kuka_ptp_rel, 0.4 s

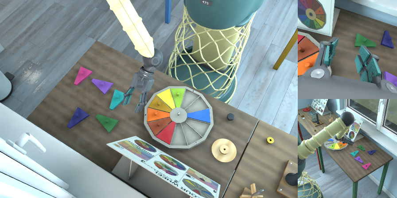R joints 123 14 33 120 38 53 134, 758 -57 896, 73 -2 -68, -4 -100 0, 58. Torso joints 639. Camera 1171 335 1977, -39 -28 -88, -53 85 -4

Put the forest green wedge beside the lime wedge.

PTP_REL {A1 -1.69, A2 -0.56, A3 -1.98, A4 -9.88, A5 10.00, A6 0.81, A7 -0.82}
GRIP(66.2)
SET_torso({t1 -0.8})
